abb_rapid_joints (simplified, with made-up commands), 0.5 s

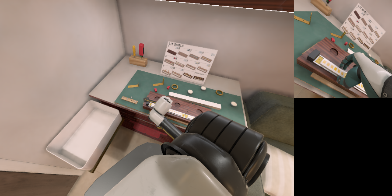R joints -19 19 120 -19 -83 68, 311 -391 70, 4 -5 -100, 50 -86 6, 30, tips 15 24 124, 24 69 125, 6 69 126, -10 40 65, -21 39 59. Torso joints 416. Base. Head -38 52. Camera 52 -50 711, 48 -38 -79, -61 -79 0
MoveAbsJ [-19.1,18.9,120.0,-19.5,-83.4,68.5], v10, fine, tool0;
g_MoveTo 30.2;
Set_thumb [14.7,23.9,124.5];
Set_index [24.0,69.0,125.0];
Set_middle [6.3,69.2,125.6];
Set_ring [-9.8,40.3,65.3];
Set_little [-21.3,38.9,58.9];
Set_torso [415.8];
Set_base [0.0,0.0,0.0];
Set_head [-37.9,51.9];

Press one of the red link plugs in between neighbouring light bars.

MoveAbsJ [0.6,18.7,108.0,-20.8,-99.1,74.7], v200, fine, tool0;
g_MoveTo 28.3;
Set_thumb [15.5,25.5,124.5];
Set_index [24.0,69.1,125.0];
Set_middle [6.3,68.3,125.6];
Set_ring [-9.9,40.2,65.3];
Set_little [-21.4,39.1,60.0];
Set_base [0.0,-0.1,0.0];
Set_head [-37.8,52.0];
